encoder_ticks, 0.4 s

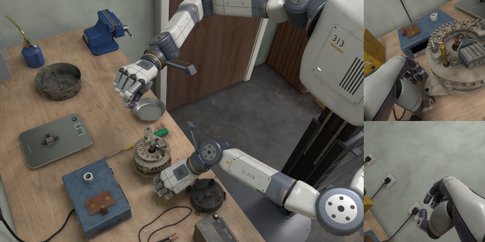R joints 52 63 -57 107 17 -8 48, 651 -212 336, 71 34 -62, 47 43 77, 4, tips 18 33 107, 18 61 107, 6 43 75, -10 40 66, -22 39 60. L joints 61 7 -91 78 26 -58 91, 579 -115 52, 0 -28 -96, -100 1 0, 44, tips 15 -17 124, 21 -76 125, 4 -76 125, -12 -76 122, -28 -79 109. Torso joints 846. Base. Camera 833 280 914, -38 -52 -77, -85 53 6
2635,2763,1399,3263,2237,1958,2598,4,18,33,107,18,61,107,6,43,75,-10,40,66,-22,39,60,2743,2133,1012,2933,2346,1385,3089,44,15,-17,124,21,-76,125,4,-76,125,-12,-76,122,-28,-79,109,846,0,0,2048

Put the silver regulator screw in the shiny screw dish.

2599,2754,1436,3309,2482,1655,2437,4,17,33,107,18,61,107,6,43,74,-10,40,66,-21,39,60,2743,2133,1012,2933,2347,1385,3089,44,15,-17,124,21,-76,125,4,-77,125,-12,-77,122,-28,-79,109,845,0,0,2048
